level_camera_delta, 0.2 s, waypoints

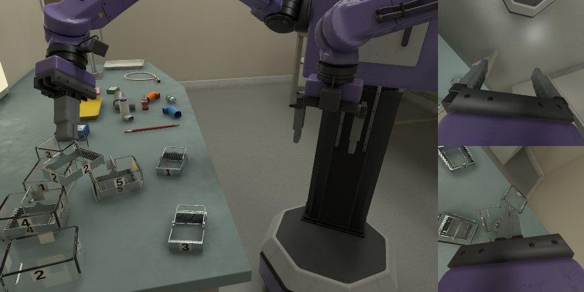R -263 240 489, 11 75 -66, -36 -59 -73, 1. L 208 285 553, 0 100 0, 91 0 -41, 94. Camera 431, 0 47 88, 100 0 0

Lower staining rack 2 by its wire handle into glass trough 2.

R497505457499526502499 L500500500
